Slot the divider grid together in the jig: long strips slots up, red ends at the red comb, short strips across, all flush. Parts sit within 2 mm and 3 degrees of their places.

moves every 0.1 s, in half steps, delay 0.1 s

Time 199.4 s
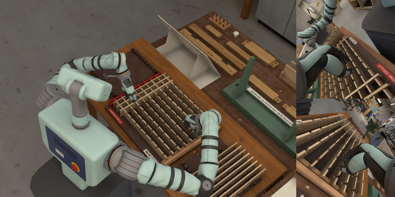C552 R544876495499600500439499580012t513527604i518551605m504552606e548852410 L473860527500600500440500580020t512477604i518444605m503445605e400850568

R563496412499500498500
R563496412
R562498414e488482451
R560500419e489486461
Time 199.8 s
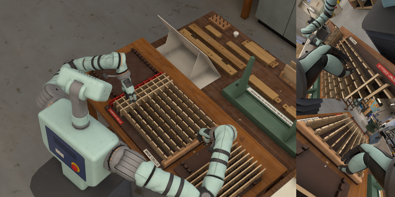C552 R560876474499600501439499580012t513527604i518551605m504552606e546846394 L473860527500600500440500580020t512477604i518444605m503445605e400850568

R549508431e491492472
R537518448
R522520470
R506518487
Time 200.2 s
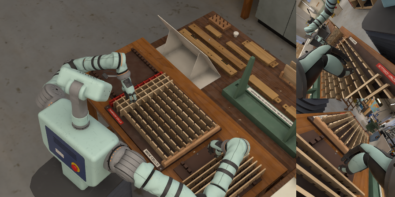C552 R569878462499600500439499580012t513527604i518551605m504552606e544845387 L473860527500600500440500580020t512477604i518444605m503445605e400850568

R501510496
hold
hold
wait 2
R496496499
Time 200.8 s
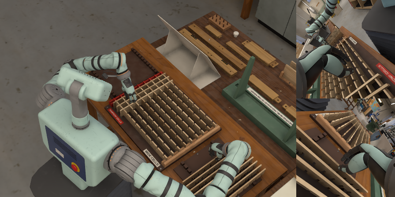C552 R571881460499600500439500580012t513527604i518551605m504552606e543846387 L473860527500600500440500580020t512477604i518444605m503445605e400850568

R494496502 L496498501
L494498502
R496496501
hold
hold
